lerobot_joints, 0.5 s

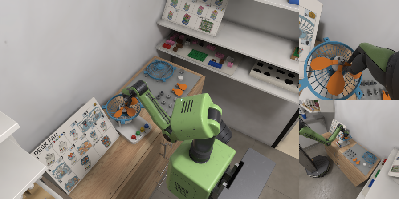R joints 34 9 101 -100 15, 607 -228 978, 0 3 -100, 96 -29 -1, 2, tips 17 35 124, 16 58 125, 6 45 63, -10 43 56. Torso joints 711. Base. Camera -74 415 2041, 42 -52 -74, -77 -64 1
{"j1.pos": 34.0, "j2.pos": 8.7, "j3.pos": 101.3, "j4.pos": -99.7, "j5.pos": 14.7, "grip.pos": 2, "thumb_x.pos": 16.6, "thumb_y.pos": 35.0, "thumb_z.pos": 124.3, "index_x.pos": 15.7, "index_y.pos": 58.3, "index_z.pos": 125.5, "middle_x.pos": 6.5, "middle_y.pos": 45.2, "middle_z.pos": 62.8, "ring_x.pos": -9.9, "ring_y.pos": 42.8, "ring_z.pos": 56.3, "t1.pos": 711.4, "forward.pos": 0.0, "left.pos": 0.0, "turn_left.pos": 0.0}

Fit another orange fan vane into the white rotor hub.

{"j1.pos": 33.6, "j2.pos": 8.7, "j3.pos": 101.1, "j4.pos": -99.0, "j5.pos": 14.8, "grip.pos": 0, "thumb_x.pos": 16.6, "thumb_y.pos": 51.0, "thumb_z.pos": 118.3, "index_x.pos": 18.8, "index_y.pos": 40.5, "index_z.pos": 118.9, "middle_x.pos": 6.5, "middle_y.pos": 45.3, "middle_z.pos": 62.8, "ring_x.pos": -9.9, "ring_y.pos": 43.0, "ring_z.pos": 56.9, "t1.pos": 711.4, "forward.pos": 0.0, "left.pos": 0.0, "turn_left.pos": 0.0}
